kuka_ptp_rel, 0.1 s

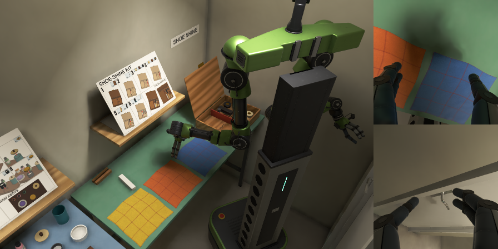R joints 99 -26 126 -29 -77 83, -140 -488 1092, -94 -16 -29, -32 27 91, 66, tips 0 -42 145, 12 41 147, -12 41 146. L joints 52 -16 109 41 -92 84, 317 402 937, 8 6 -100, 72 -69 2, 126, tips 0 75 145, 12 -74 147, -12 -74 147. Torso joints 808. Base. Camera -888 858 2240, 70 -29 -66, -38 -92 0

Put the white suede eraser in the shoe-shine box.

L: PTP_REL {A1 2.71, A2 0.82, A3 -1.09, A4 -0.09, A5 0.83, A6 0.78}
